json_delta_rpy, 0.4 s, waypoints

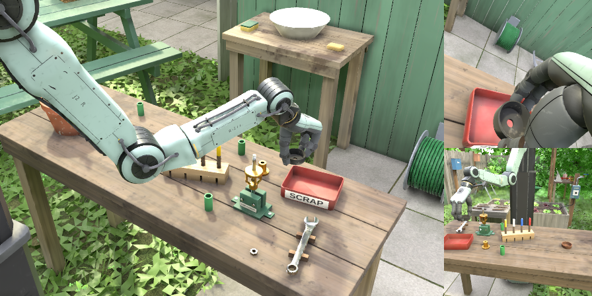R 634 -326 157, 0 1 -100, 93 -36 -1, 50, tips 20 20 149, 31 90 150, 8 90 150, -14 52 67. Camera -403 -672 911, 72 40 -56, 48 -88 -1

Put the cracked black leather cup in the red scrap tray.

{"arm": {"position": {"x": 49.7, "y": -42.5, "z": -80.7}, "rotation": {"roll": -0.4, "pitch": -0.4, "yaw": -24.1}, "grip": 0.30, "thumb": {"thumb_x": 0.7, "thumb_y": 8.2, "thumb_z": -0.9}, "index": {"index_x": 0.1, "index_y": -4.3, "index_z": 0.1}, "middle": {"middle_x": 0.0, "middle_y": -3.9, "middle_z": -0.9}, "ring": {"ring_x": 0.0, "ring_y": 0.1, "ring_z": 0.0}}}
